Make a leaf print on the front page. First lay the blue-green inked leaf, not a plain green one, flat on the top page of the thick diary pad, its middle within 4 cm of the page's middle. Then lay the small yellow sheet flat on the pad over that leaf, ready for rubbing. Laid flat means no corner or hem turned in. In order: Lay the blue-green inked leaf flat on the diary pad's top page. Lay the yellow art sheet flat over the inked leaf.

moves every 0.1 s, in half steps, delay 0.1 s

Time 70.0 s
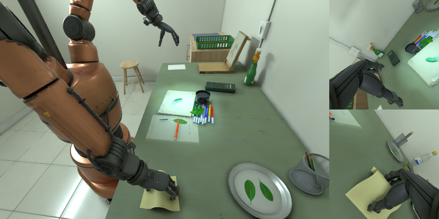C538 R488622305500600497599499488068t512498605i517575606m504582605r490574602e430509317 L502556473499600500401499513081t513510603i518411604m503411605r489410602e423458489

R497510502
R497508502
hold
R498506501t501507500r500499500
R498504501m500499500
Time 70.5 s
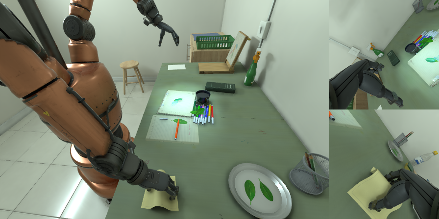C538 R488622305500600497599500488063t512501605i517574606m504580605r490574602e429508317 L502556472499600501401499513081t513510603i518411604m503411605r489410602e423458489

Rt501506500i500496499r500498500
Rm500498500r500497500
Ri500497500m500497500r500497500
Rr500496500
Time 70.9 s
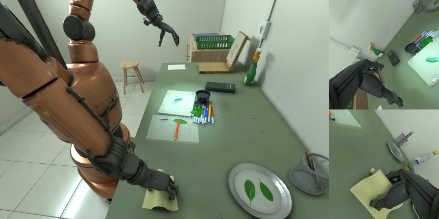C538 R488622305500600497599500488057t512505605i517571605m504579605r490572602e429508317 L502556472499600501401499513081t513510603i518411604m503411605r489410602e423458489

Rt500502500
hold
Rt500501500
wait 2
R498490501
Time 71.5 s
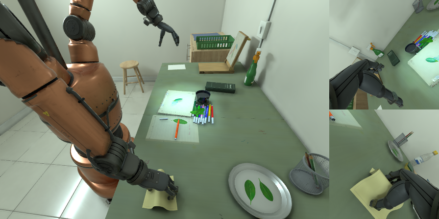C538 R488622305500600497599500488056t512505605i517570606m504577605r490568602e429508317 L502556472499600501401499513081t513510603i518411604m503411605r489410602e423458489

R498474501t500501500
R500460500
R500454500m500499500r500499500
R500452500
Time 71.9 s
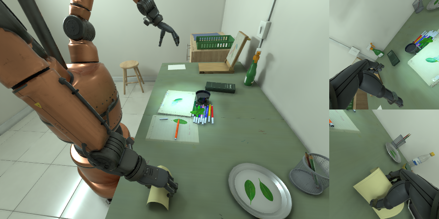C538 R488616305500600497599500488055t512506605i517569606m504576605r490568602e428504318 L502556472499600501401499513081t513510603i518411604m503411605r489410602e423458489

R500452500
R500458500
R500466500
R500480500
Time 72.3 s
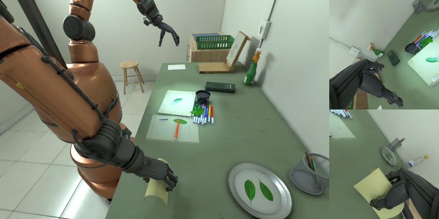C538 R488605305500600497599500488054t512506605i517569606m504576605r490568602e423495319 L502556472499600501401499513081t513510603i518411604m503411605r489410602e423458489

hold
hold
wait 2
R503496517500494500500
R507492535500488500500
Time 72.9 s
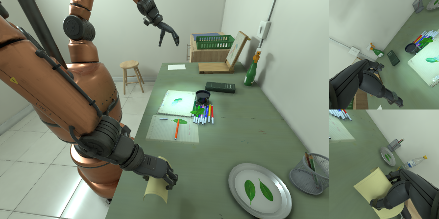C538 R488604305500600497599500488054t512506605i517569606m504576605r490568602e423494319 L502556472499600501401499513081t513510603i518411604m503411605r489410602e423458489

R510486557500482500500
R515482577500474500500
R520480593500468500500
R521482602500466500500
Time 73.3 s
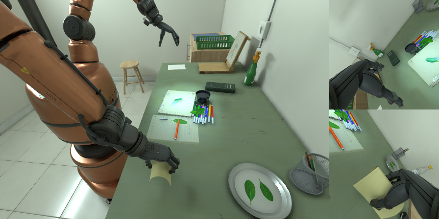C538 R491601319500600497600500505054t512506605i517569606m504576605r490568602e425491322 L502556472499600501401499513081t513510603i518411604m503411605r489410602e423458489

R520486604500464500500
R519490603503462501500
R521494602503462501500
R519496598500464500500
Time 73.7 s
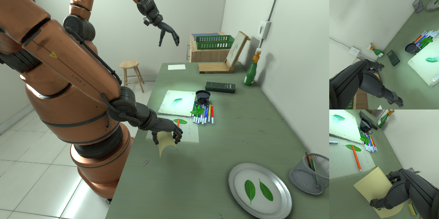C538 R495599339500600498596500529054t512506605i517569606m504576605r490568602e427491324 L502556472499600501401499513081t513510603i518411604m503411605r489410602e423458489

R519496598500464500500
R519498598502462499500
R519498595502464499500e518552487
R519498595501464502500e524558493
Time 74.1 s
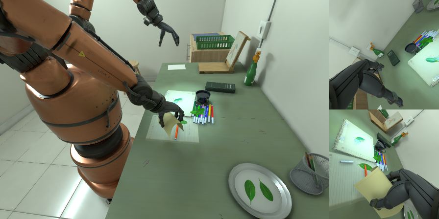C538 R500599364501600499582500558054t512506605i517569606m504576605r490568602e433499325 L502556472499600501401499513081t513510603i518411604m503411605r489410602e423458489

R522498596500464500500e529560502
R520498597502464499500e535562512
R519498598502464499500
R519498598502462499500
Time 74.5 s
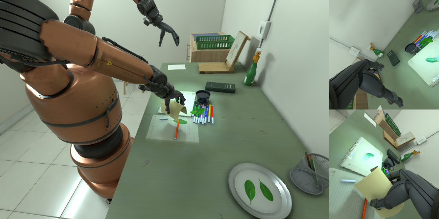C538 R504599385500600499562501578054t512506605i517569606m504576605r490568602e440512327 L502556472499600501401499513081t513510603i518411604m503411605r489410602e423458489

R520502597500464500500
R520506600500468500500
R519510598502472499500
R519516591502476499500
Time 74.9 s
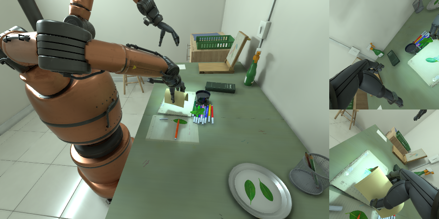C538 R509600407500600500540500592054t512506605i517569606m504576605r490568602e450523339 L503556472499600501401499513081t513510603i518411604m503411605r489410602e423458489

R518524585500484500500
R515528577500490500500
R510534557500494500500
R507538535500496500500
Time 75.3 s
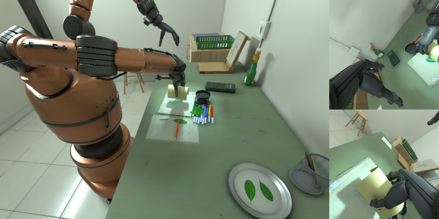C538 R512605425500600500528500596054t512506605i517569606m504576605r490568602e456532353 L503556472499600501401499513081t513510603i518411604m503411605r489410602e423458489

R503536517
R500526504
R500514500
hold
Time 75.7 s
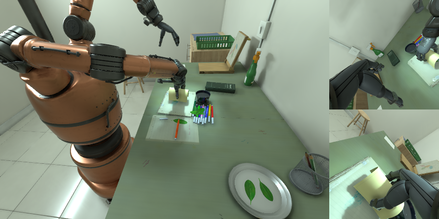C538 R513612429500600500527500596054t512506605i517569606m504576605r490568602e457536356 L502556472499600501401499513081t513510603i518411604m503411605r489410602e423458489

hold
hold
R499504498t500497500i500504499m500503499r499504500
R499508498t500482498i500519496m500517496r499517498e499516498
R500510500t500468489i500534489m500529490r500535490e497516499
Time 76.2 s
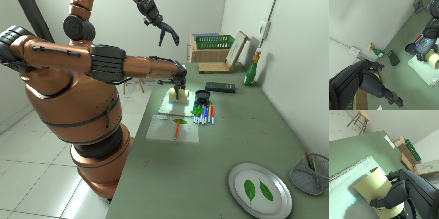C538 R513613429500600500527500596055t512505605i517570605m504576605r490568602e457536356 L502556472499600501401499513081t513510603i518411604m503411605r489410602e423458489

R500510500t499470486i500533486m500529487r500535487
R500512500t499481488i500522488m500518490r501523489
R500512500t501492493m500508494r500512493
R500510500t501497496m500503498
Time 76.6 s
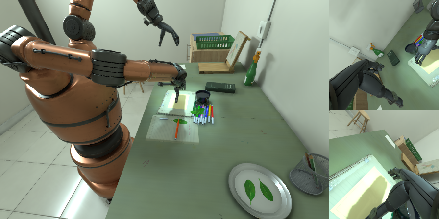C538 R513616429500600500527500596081t512471592i517608591m503609592r490608590e457540357 L502556472499600501401499513081t513510603i518411604m503411605r489410602e423457489

R500510500
R500508500
R500504500
hold
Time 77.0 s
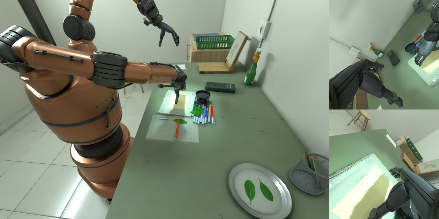C538 R513618429500600500527500596081t513469589i517610590m503611591r489611588e457541357 L502556472499600501401499513081t513510603i518411604m503411605r489410602e423457489

hold
hold
R498496501
R498482501
R499466498
